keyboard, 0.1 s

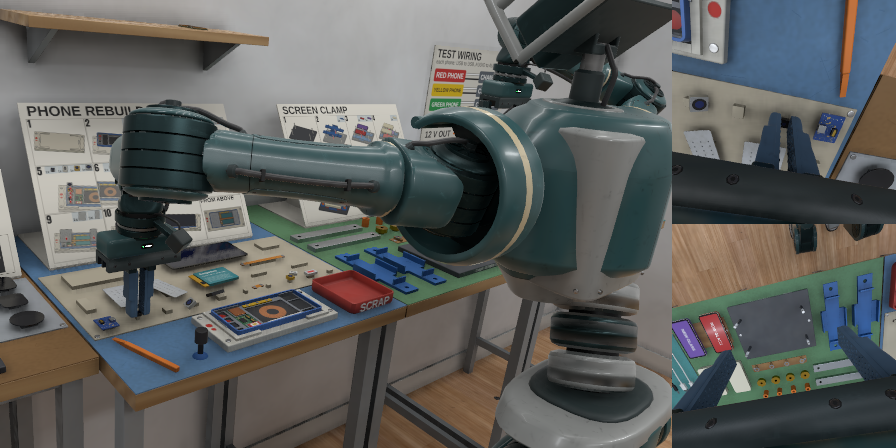R 343 189 1204, 0 100 0, -74 0 -67, 110. L -250 438 839, -1 100 0, -75 -1 -66, 9. Base. Camera 460, 4 31 95, 99 -11 0

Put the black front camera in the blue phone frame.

L> r3 x1
